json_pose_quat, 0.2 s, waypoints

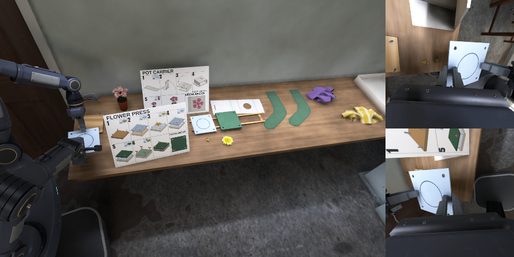R 337 144 212, 5 47 -88, -11 -87 -48, 12. L 354 280 213, -5 -48 -88, -9 -87 48, 13. Base. Camera 502 -534 1172, 30 53 -79, 92 -39 9
{"right": {"position": [0.337, 0.144, 0.212], "rotation": [0.245, -0.968, 0.058, -0.010], "gripper": 0.012}, "left": {"position": [0.354, 0.280, 0.213], "rotation": [0.248, 0.967, -0.052, -0.014], "gripper": 0.013}, "base": [0.000, 0.000, 0.000]}

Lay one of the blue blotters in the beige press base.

{"right": {"position": [0.335, 0.199, 0.201], "rotation": [0.249, -0.966, 0.067, -0.012], "gripper": 0.009}, "left": {"position": [0.355, 0.333, 0.201], "rotation": [0.248, 0.967, -0.060, -0.016], "gripper": 0.010}}
